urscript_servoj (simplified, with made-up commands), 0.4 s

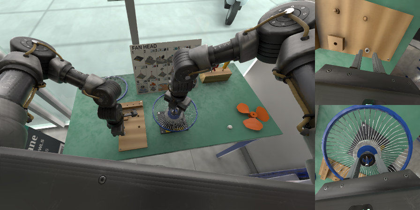R joints 96 3 -118 103 -61 0 -142, 450 -44 130, 0 0 -100, -50 -87 0, 43. L joints 82 29 -123 126 -63 -27 107, 343 218 48, 0 0 -100, -97 -26 0, 29. Torso joints 815. Camera 119 8 696, 53 6 -85, 11 -99 0
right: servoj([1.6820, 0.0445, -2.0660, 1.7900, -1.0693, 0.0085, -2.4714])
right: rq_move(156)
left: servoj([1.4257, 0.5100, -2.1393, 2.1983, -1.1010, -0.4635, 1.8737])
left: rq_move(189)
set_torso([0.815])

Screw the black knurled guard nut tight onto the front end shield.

right: servoj([1.6784, 0.0438, -2.0680, 1.7858, -1.0675, 0.0065, -2.4743])
right: rq_move(179)
